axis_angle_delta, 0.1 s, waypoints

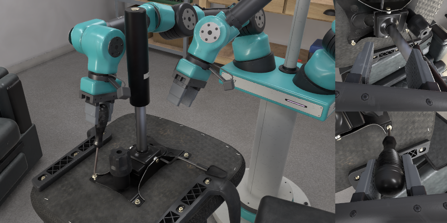R 894 -111 974, 27 5 -96, 96 5 28, 33. L 720 16 1000, 47 -13 -87, 88 8 47, 49. Camera 1319 519 1450, -63 -57 -53, -67 74 0

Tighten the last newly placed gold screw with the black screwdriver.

right position: 0.0 0.0 -0.4; rotation: 0.26 0.05 -0.96 36.3; gripper: 0.0
left position: 0.1 -0.1 0.1; rotation: -0.03 -1.00 -0.05 0.2
